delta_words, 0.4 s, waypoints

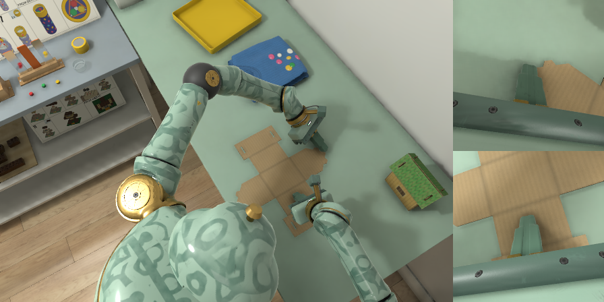R 155 1041 353, -26 78 56, 91 0 42, 0. L 248 1042 515, 61 67 -42, -58 1 -82, 0. Base. Camera 1058, -5 90 44, 100 5 0

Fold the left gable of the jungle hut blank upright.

R right 1 down 6 tipnear 1 open 1 L left 5 up 29 near 5 tipaway 0 open 1
